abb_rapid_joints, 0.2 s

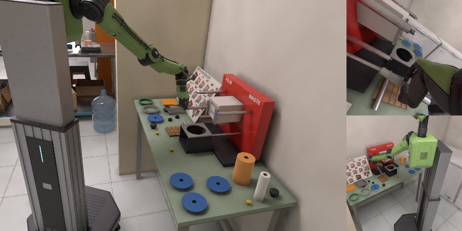R joints 35 30 30 -92 135, 406 -526 145, 7 -1 -100, -93 -37 -6, 7, tips 18 32 107, 18 61 108, 6 45 63, -10 43 55. Torso joints 888. Base. Camera -954 -746 775, 88 18 -44, 24 -97 8
MoveAbsJ [34.5,30.1,29.8,-92.2,135.3], vmax, fine, tool0;
g_MoveTo 6.8;
Set_thumb [17.8,31.6,106.6];
Set_index [18.2,61.4,108.0];
Set_middle [6.4,45.4,62.9];
Set_ring [-10.1,43.4,55.5];
Set_torso [888.5];
Set_base [0.0,0.0,0.0];

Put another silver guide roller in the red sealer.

MoveAbsJ [33.6,31.3,31.7,-94.5,126.3], vmax, fine, tool0;
g_MoveTo 0.0;
Set_thumb [18.6,42.4,101.1];
Set_index [19.9,51.6,102.7];
Set_middle [6.4,45.5,62.9];
Set_ring [-10.1,43.4,55.4];
Set_base [-0.1,0.0,0.0];
